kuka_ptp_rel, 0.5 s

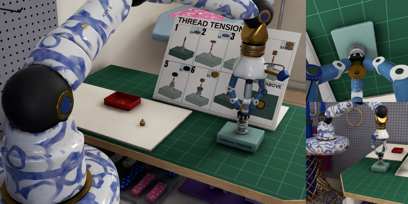R joints -8 60 -57 73 50 73 173, 590 -207 108, 0 0 -100, -74 68 0, 21, tips 0 -18 147, 17 9 147, -16 9 147. Torso joints 444. Base. Camera -349 -438 551, 80 43 -42, 49 -87 2

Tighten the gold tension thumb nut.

PTP_REL {A1 1.42, A2 -2.31, A3 4.28, A4 0.58, A5 -3.84, A6 -2.50, A7 -21.99}
GRIP(32.9)
SET_thumb({thumb_x 0.0, thumb_y -10.0, thumb_z 1.4})
SET_index({index_x 10.0, index_y 4.7, index_z 1.4})
SET_middle({middle_x -8.5, middle_y 6.0, middle_z 1.4})
